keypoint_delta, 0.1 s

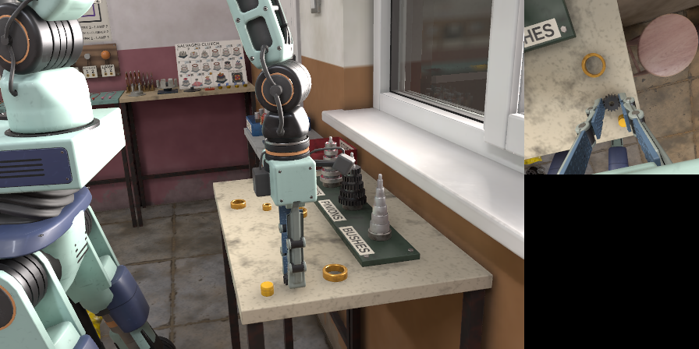R 25 375 694, 0 100 0, 16 0 -99, 29. Base. Camera 1206, -2 30 95, 100 6 0

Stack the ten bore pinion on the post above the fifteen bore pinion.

R510470521502500488498500510 B500500500
